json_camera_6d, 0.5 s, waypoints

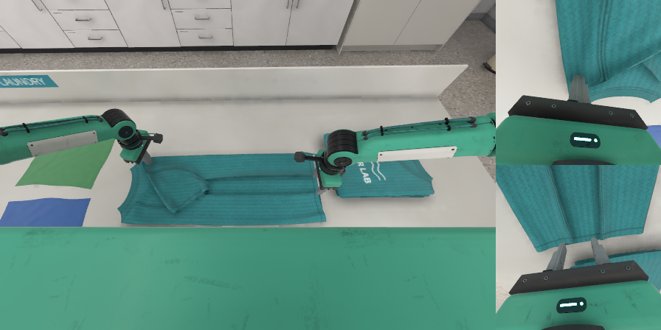R 233 61 689, 1 49 87, 0 -87 49, 50. L -376 -15 782, 0 50 87, -18 85 -49, 0. Base. Head 0 60. Camera 1491, 0 -50 -87
{"right": {"position": [0.233, 0.061, 0.689], "rotation": [-1.000, 0.007, 0.006, -0.003, -0.871, 0.491], "gripper": 0.050}, "left": {"position": [-0.376, -0.015, 0.782], "rotation": [0.984, 0.159, -0.087, -0.181, 0.854, -0.488], "gripper": 0.000}, "base": [0.000, 0.000, 0.000], "head": [0.001, 1.049]}

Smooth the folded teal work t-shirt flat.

{"right": {"position": [0.233, 0.061, 0.689], "rotation": [-1.000, 0.007, 0.006, -0.003, -0.871, 0.492], "gripper": 0.050}, "left": {"position": [-0.378, -0.025, 0.789], "rotation": [0.978, 0.180, -0.101, -0.207, 0.848, -0.488], "gripper": 0.000}, "base": [0.000, 0.000, 0.000], "head": [0.001, 1.046]}
